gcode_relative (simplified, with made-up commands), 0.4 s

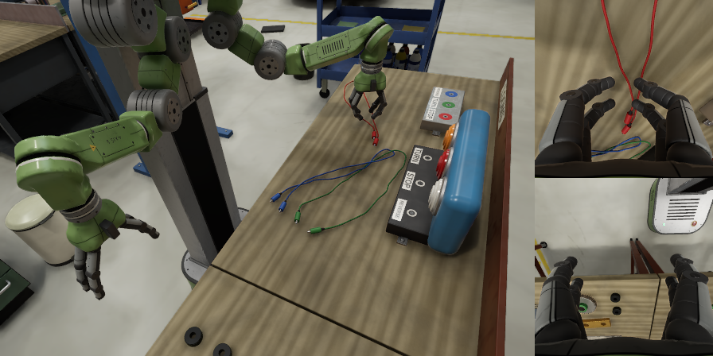R 175 -472 986, 0 0 -100, 0 100 0, 126, tips 18 -74 147, 18 74 147, -18 74 147, -18 -74 147. L 437 318 902, 1 -1 -100, 88 48 0, 26, tips 18 21 146, 18 -21 147, -18 -21 147, -18 20 147. Base. Camera 651 -608 1513, -42 59 -69, 87 48 -11

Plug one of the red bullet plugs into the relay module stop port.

T2 G91 G1 X-4.2 Y4.8 Z-22.7 A0.2 B0.3 C1.0 S25.7
